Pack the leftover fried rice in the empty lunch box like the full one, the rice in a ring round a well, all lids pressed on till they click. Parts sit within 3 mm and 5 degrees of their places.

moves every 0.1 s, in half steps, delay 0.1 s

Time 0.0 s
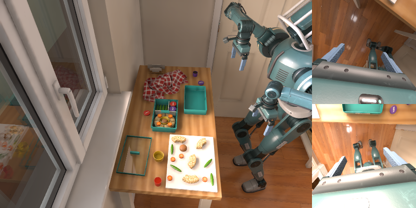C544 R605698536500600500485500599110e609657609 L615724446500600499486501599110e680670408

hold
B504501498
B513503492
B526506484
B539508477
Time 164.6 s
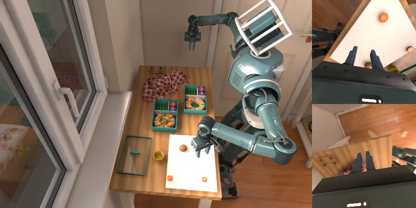C544 R556736632500600500599500489013e624694659 L548754418501600501409501458039e618697391

L504510397
L502522435
L501530474
L499522494
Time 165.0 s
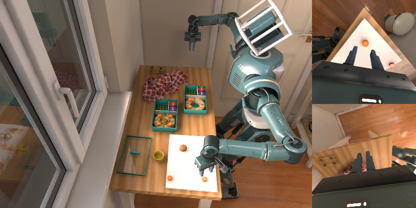C544 R556736632500600500599500489013e624694659 L549757400501600501409501458039e622697391

hold
hold
hold
hold
hold
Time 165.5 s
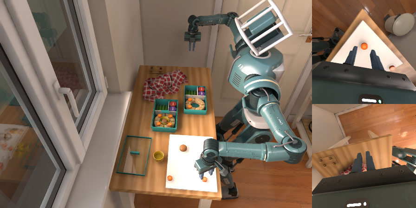C544 R556736632500600500599500489013e624694659 L549760399501600501409501458039e622697391

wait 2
L498520502500500500497
L498542502500500502500
L498544502500500502497
L500534500
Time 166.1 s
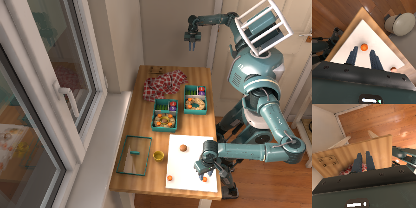C544 R556736632500600500599500489013e624694659 L549765399500600501409500458033e621697391

L500518500500500500497
hold
L500500500500500500497
hold
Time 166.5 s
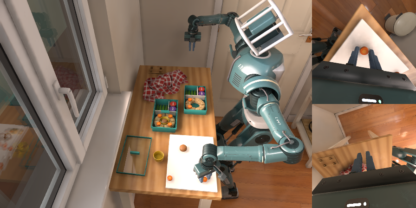C544 R556736632500600500599500489013e624694659 L549769399500600501409500458030e620697391

L500500500500500500497
hold
L500500500500500500497
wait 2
L500496500
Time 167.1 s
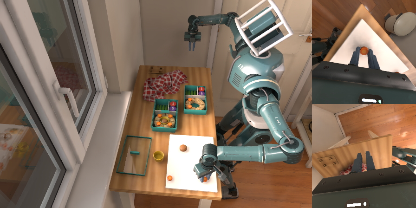C544 R556736632500600500599500489013e624694659 L549769399500600501409500458024e620697391

L500474500
L500450502
L501434512498500500500
L504432530
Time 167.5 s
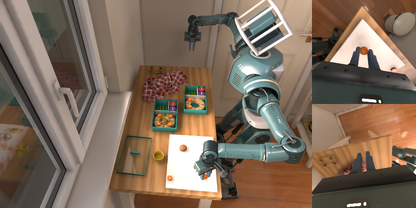C544 R556736632500600500599500489013e624694659 L549761400500600500409500458023e621696391

L506454570
L509480606e479510496
L511496626
L511500628500500500500
